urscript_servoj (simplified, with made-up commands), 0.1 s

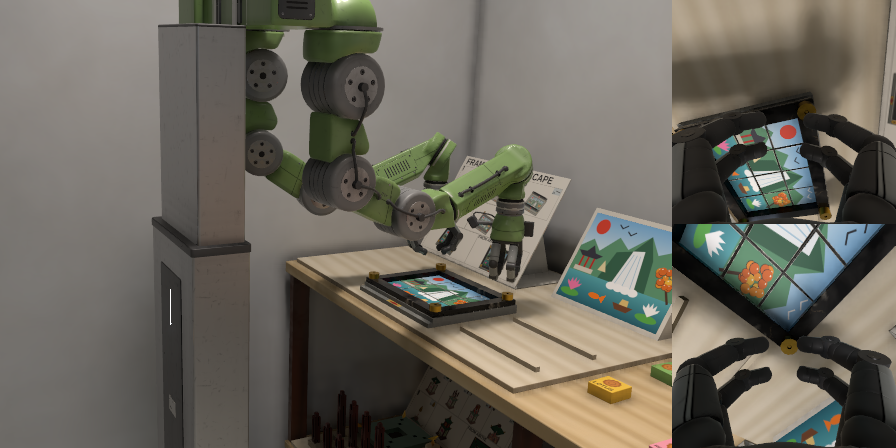R joints -8 0 53 58 125 141 91, 533 -137 89, 1 0 -100, 74 67 1, 27, tips 19 -22 131, 18 21 130, -18 21 131, -18 -22 131. L joints -12 0 44 70 117 151 -66, 510 112 87, 0 1 -100, 97 -25 0, 36, tips 18 26 131, 18 -26 131, -18 -26 131, -18 25 131. Torso joints 707. Base. Camera -560 -1414 581, 45 86 -22, 89 -46 3
right: servoj([-0.1311, -0.0087, 0.9220, 1.0067, 2.1876, 2.4638, 1.5833])
right: rq_move(201)
right: set_thumb([0.019, -0.022, 0.131])
right: set_index([0.018, 0.021, 0.130])
right: set_middle([-0.018, 0.021, 0.131])
right: set_ring([-0.018, -0.022, 0.131])
left: servoj([-0.2014, -0.0009, 0.7654, 1.2254, 2.0410, 2.6362, -1.1505])
left: rq_move(182)
left: set_thumb([0.018, 0.026, 0.131])
left: set_index([0.018, -0.026, 0.131])
left: set_middle([-0.018, -0.026, 0.131])
left: set_ring([-0.018, 0.025, 0.131])
set_torso([0.707])
set_base([0.000, 0.000, 0.0000])

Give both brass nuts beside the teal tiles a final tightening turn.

right: servoj([-0.1351, -0.1409, 1.0595, 0.9936, 2.1905, 2.4578, 1.1140])
right: rq_move(187)
right: set_thumb([0.019, -0.025, 0.131])
right: set_index([0.018, 0.025, 0.131])
right: set_middle([-0.018, 0.027, 0.131])
right: set_ring([-0.018, -0.027, 0.131])
left: servoj([-0.2067, -0.0595, 0.7577, 1.3268, 1.9288, 2.7664, -0.7769])
left: rq_move(180)
left: set_thumb([0.018, 0.027, 0.131])
left: set_index([0.018, -0.027, 0.131])
left: set_ring([-0.018, 0.027, 0.131])
set_base([0.000, 0.000, -0.0001])
